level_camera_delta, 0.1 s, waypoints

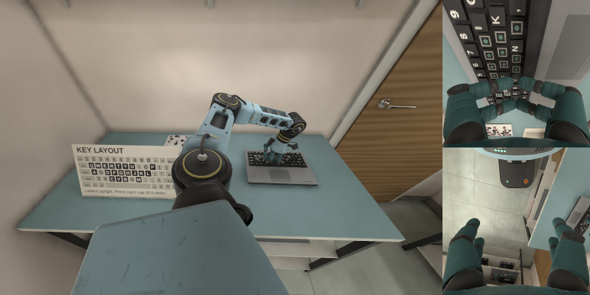R 228 139 -41, 0 100 0, -22 0 98, 112, tips 19 -66 131, 19 66 131, -19 66 131, -19 -66 131. L 227 536 498, -28 96 1, -4 0 -100, 5, tips 19 10 109, 19 -12 109, -19 -7 108, -19 6 108. Base. Head 77 42. Camera 1375, 0 68 74, 100 0 0

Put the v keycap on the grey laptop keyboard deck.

R500500500500500500500 L500504500500499499495t500497498i500504498m500502499r500499500 B500500500 E495499
